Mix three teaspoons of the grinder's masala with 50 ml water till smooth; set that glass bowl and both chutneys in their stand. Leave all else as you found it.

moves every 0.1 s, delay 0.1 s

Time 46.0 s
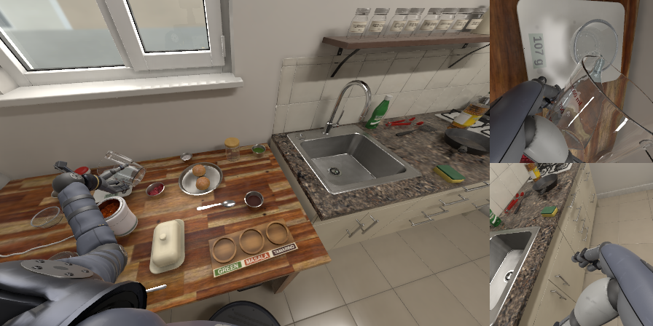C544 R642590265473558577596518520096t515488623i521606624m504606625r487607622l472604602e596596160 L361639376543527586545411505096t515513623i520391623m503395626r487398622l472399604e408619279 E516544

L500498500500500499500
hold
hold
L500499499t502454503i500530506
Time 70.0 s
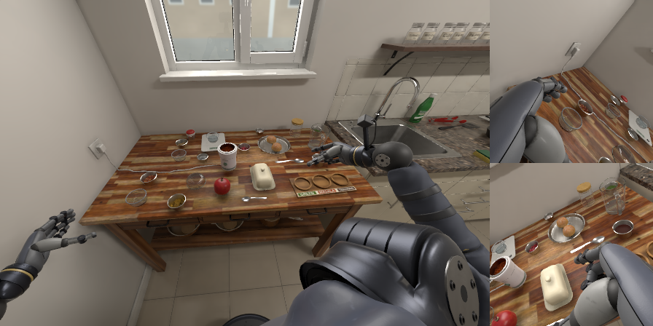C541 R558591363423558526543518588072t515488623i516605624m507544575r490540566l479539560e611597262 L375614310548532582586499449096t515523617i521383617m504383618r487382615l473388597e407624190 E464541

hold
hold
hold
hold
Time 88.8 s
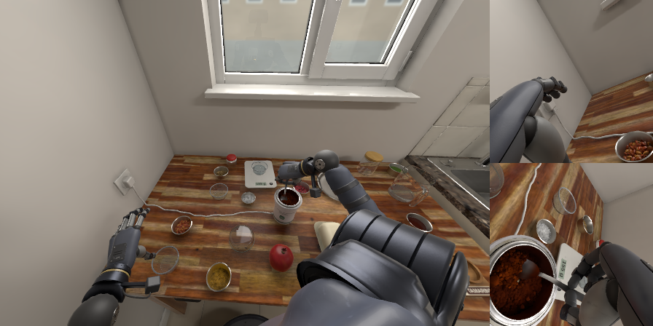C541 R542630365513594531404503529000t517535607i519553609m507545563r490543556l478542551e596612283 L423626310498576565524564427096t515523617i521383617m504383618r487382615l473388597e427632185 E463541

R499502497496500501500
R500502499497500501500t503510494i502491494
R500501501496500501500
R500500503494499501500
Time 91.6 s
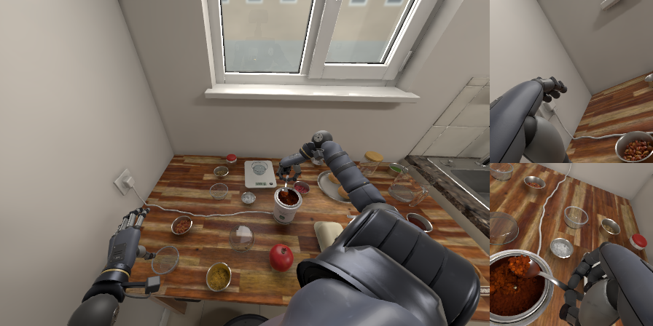C541 R544631370496596473404503526000t518535607i519553608m507545563r490543556l478542551e592602307 L423626310498576565524564427096t515523617i521383617m504383618r487382615l473388597e427632185 E463541

hold
hold
hold
hold
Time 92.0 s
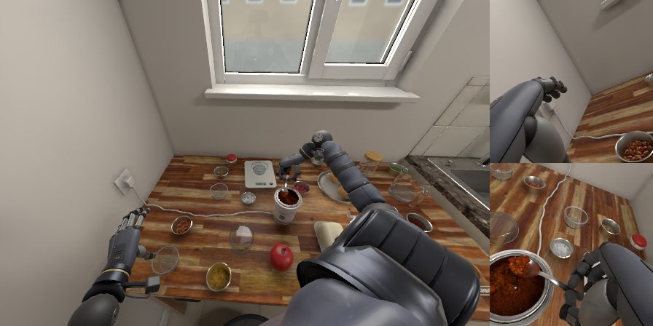C541 R544631370496596473404503526000t518535607i519553608m507545563r490543556l478542551e592602307 L423626310498576565524564427096t515523617i521383617m504383618r487382615l473388597e427632185 E463541

hold
hold
hold
hold
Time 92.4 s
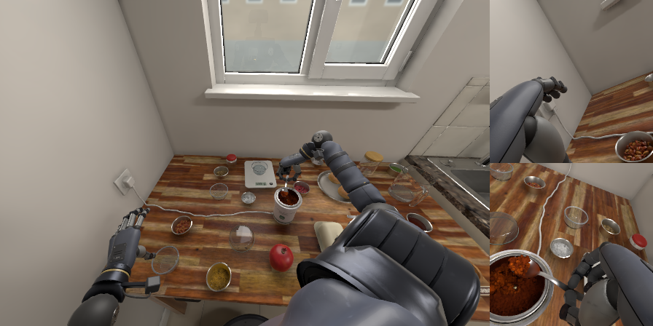C541 R544631370496596473404503526000t518535607i519553608m507545563r490543556l478542551e592602307 L423626310498576565524564427096t515523617i521383617m504383618r487382615l473388597e427632185 E463541

hold
hold
hold
hold
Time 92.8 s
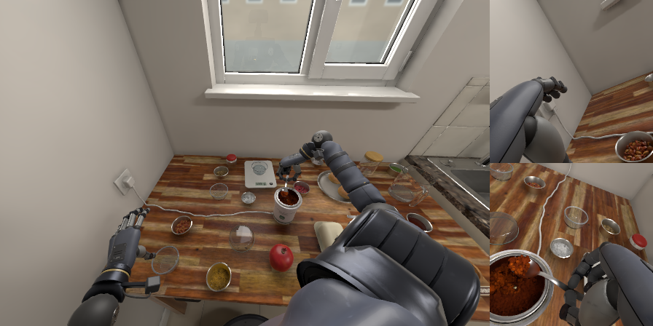C541 R544631370496596473404503526000t518535607i519553608m507545563r490543556l478542551e592602307 L423626310498576565524564427096t515523617i521383617m504383618r487382615l473388597e427632185 E463541

hold
hold
hold
hold
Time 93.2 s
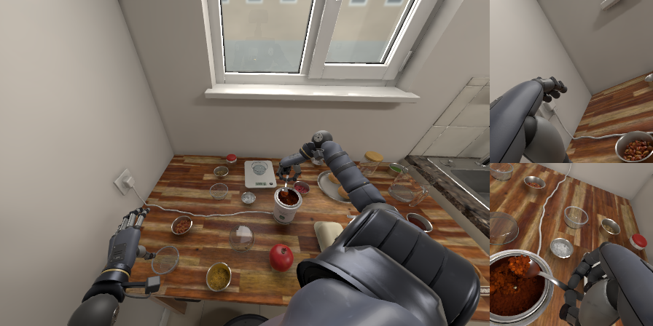C541 R544631370496596473404503526000t518535607i519553608m507545563r490543556l478542551e592602307 L423626310498576565524564427096t515523617i521383617m504383618r487382615l473388597e427632185 E463541

hold
hold
Rt501510495
hold
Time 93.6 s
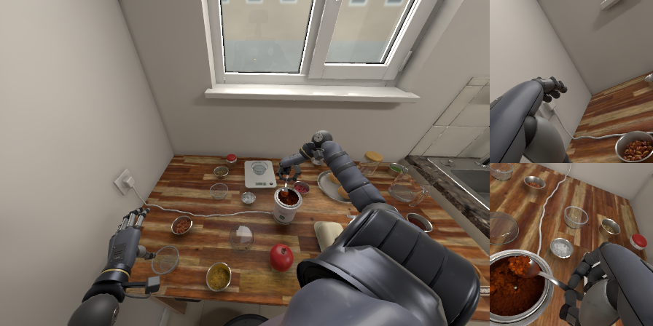C541 R544631370496596473404503526000t518535607i519553608m507545563r490543556l478542551e592602307 L423626310498576565524564427096t515523617i521383617m504383618r487382615l473388597e427632185 E463541

hold
hold
hold
hold
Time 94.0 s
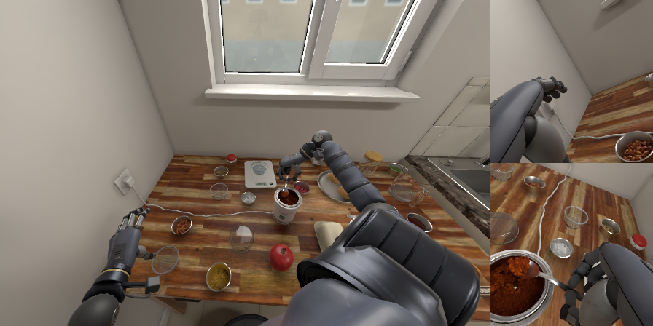C541 R544631370496596473404503526000t518535607i519553608m507545563r490543556l478542551e592602307 L423626310498576565524564427096t515523617i521383617m504383618r487382615l473388597e427632185 E463541

hold
hold
hold
hold
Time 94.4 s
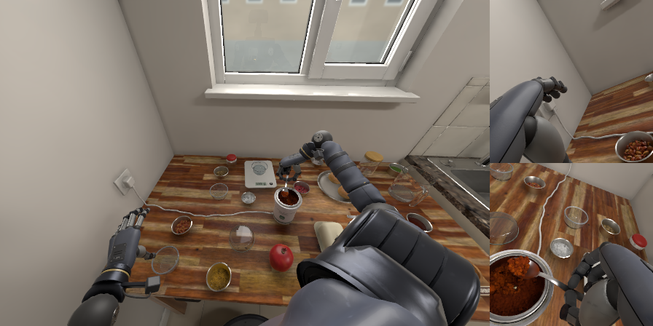C541 R544631370496596473404503526000t518535607i519553608m507545563r490543556l478542551e592602307 L423626310498576565524564427096t515523617i521383617m504383618r487382615l473388597e427632185 E463541

hold
hold
hold
hold
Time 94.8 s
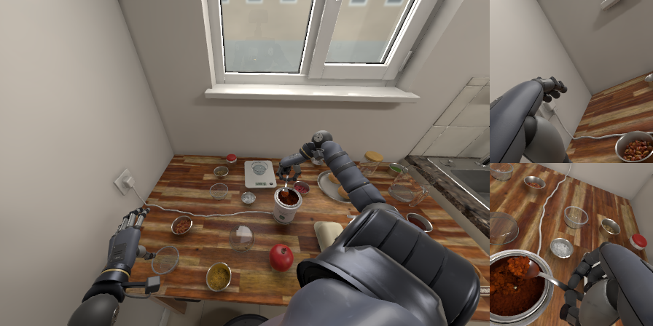C541 R544631370496596473404503526000t518535607i519553608m507545563r490543556l478542551e592602307 L423626310498576565524564427096t515523617i521383617m504383618r487382615l473388597e427632185 E463541

hold
hold
hold
hold
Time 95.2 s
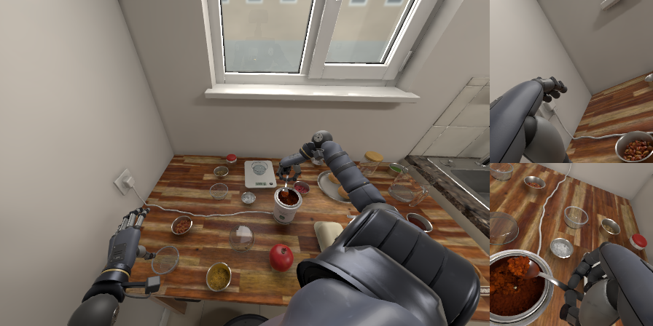C541 R544631370496596473404503526000t518535607i519553608m507545563r490543556l478542551e592602307 L423626310498576565524564427096t515523617i521383617m504383618r487382615l473388597e427632185 E463541

hold
hold
hold
hold
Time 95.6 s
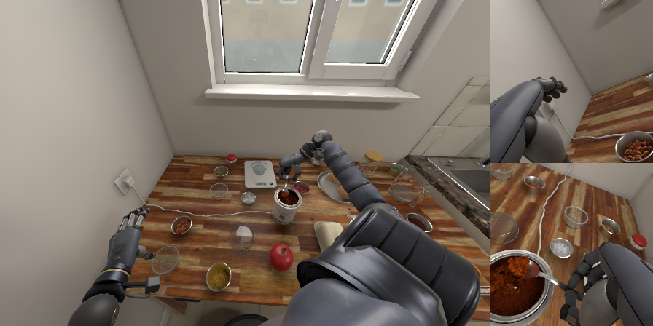C541 R544631370496596473404503526000t518535607i519553608m507545563r490543556l478542551e592602307 L423626310498576565524564427096t515523617i521383617m504383618r487382615l473388597e427632185 E463541

hold
hold
hold
hold
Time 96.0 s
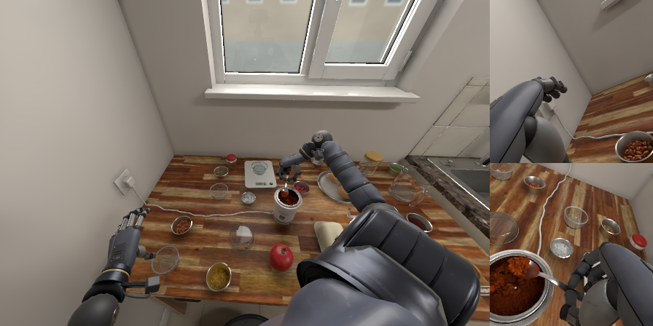C541 R544631370496596473404503526000t518535607i519553608m507545563r490543556l478542551e592602307 L423626310498576565524564427096t515523617i521383617m504383618r487382615l473388597e427632185 E463541

hold
hold
hold
hold
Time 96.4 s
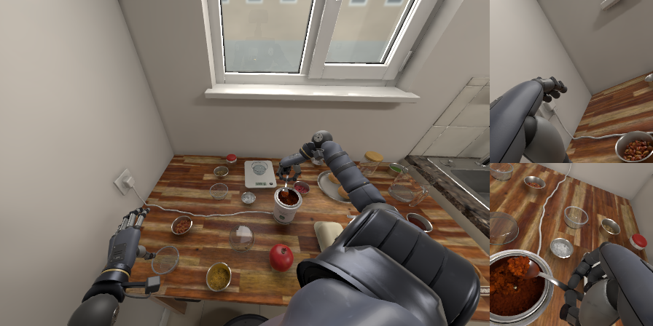C541 R544631370496596473404503526000t518535607i519553608m507545563r490543556l478542551e592602307 L423626310498576565524564427096t515523617i521383617m504383618r487382615l473388597e427632185 E463541

hold
hold
hold
hold
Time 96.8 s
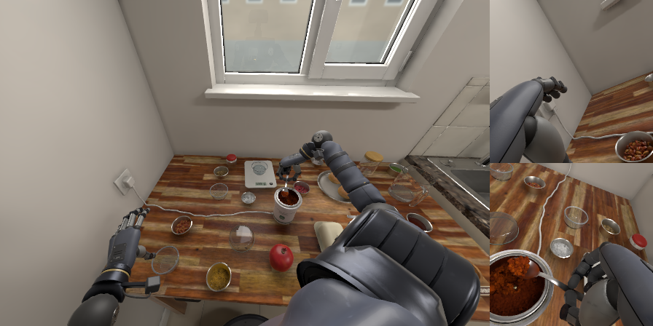C541 R544631370496596473404503526000t518535607i519553608m507545563r490543556l478542551e592602307 L423626310498576565524564427096t515523617i521383617m504383618r487382615l473388597e427632185 E463541

hold
hold
hold
hold
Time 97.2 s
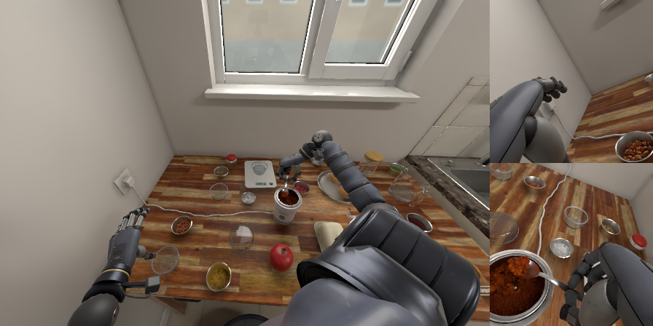C541 R544631370496596473404503526000t518535607i519553608m507545563r490543556l478542551e592602307 L423626310498576565524564427096t515523617i521383617m504383618r487382615l473388597e427632185 E463541

hold
hold
hold
hold
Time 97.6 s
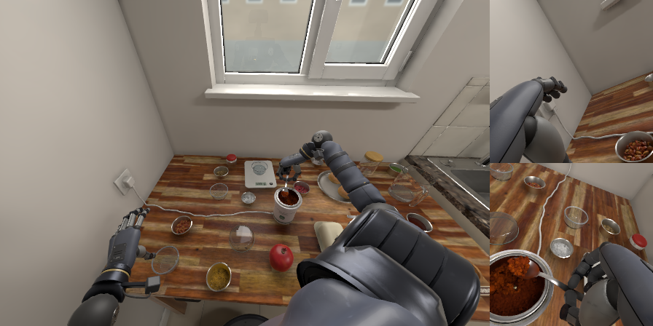C541 R544631370496596473404503526000t518535607i519553608m507545563r490543556l478542551e592602307 L423626310498576565524564427096t515523617i521383617m504383618r487382615l473388597e427632185 E463541

hold
hold
hold
hold
